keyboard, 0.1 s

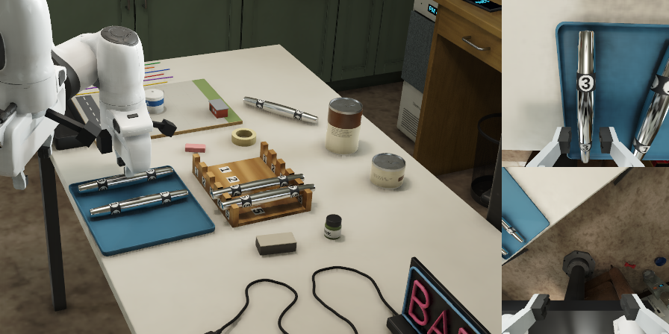R -304 665 1103, 0 100 0, -17 0 -99, 80. L -215 873 1456, 1 100 0, 45 0 -89, 31. Camera 924, 2 51 86, 100 -5 0

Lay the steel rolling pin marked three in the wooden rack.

L> d1 f4
